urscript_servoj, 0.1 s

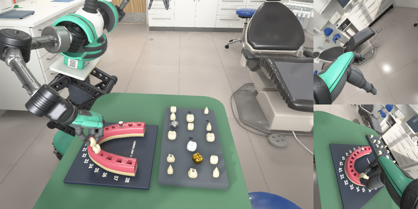R joints 71 113 -71 69 146 -80 -93, 319 -661 89, 0 0 -100, 73 68 0, 6, tips 17 31 124, 17 59 126, 6 45 62, -10 43 56, -22 42 51. L joints 8 75 59 118 87 -105 16, 408 435 279, 0 0 -100, -100 0 0, 96, tips 15 12 123, 21 -106 124, 4 -106 125, -13 -107 122, -28 -104 102. Torso joints 115. Base. Camera 584 -1186 584, -10 83 -55, 99 11 -1
servoj([1.2357, 1.9650, -1.2364, 1.2003, 2.5461, -1.4000, -1.6171]) # right
rq_move(240) # right
set_thumb([0.017, 0.031, 0.124]) # right
set_index([0.017, 0.059, 0.126]) # right
set_middle([0.006, 0.045, 0.062]) # right
set_ring([-0.010, 0.043, 0.056]) # right
set_little([-0.022, 0.042, 0.051]) # right
servoj([0.1455, 1.3160, 1.0385, 2.0665, 1.5140, -1.8328, 0.2849]) # left
rq_move(0) # left
set_thumb([0.015, 0.012, 0.123]) # left
set_index([0.021, -0.106, 0.124]) # left
set_middle([0.004, -0.106, 0.125]) # left
set_ring([-0.013, -0.107, 0.122]) # left
set_little([-0.028, -0.104, 0.102]) # left
set_torso([0.115])
set_base([0.000, 0.000, 0.0000])

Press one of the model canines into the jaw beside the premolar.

servoj([1.2412, 1.9598, -1.2671, 1.2024, 2.5552, -1.3809, -1.6347]) # right
rq_move(255) # right
set_thumb([0.018, 0.048, 0.119]) # right
set_index([0.019, 0.041, 0.119]) # right
set_ring([-0.010, 0.044, 0.055]) # right
set_little([-0.021, 0.041, 0.051]) # right
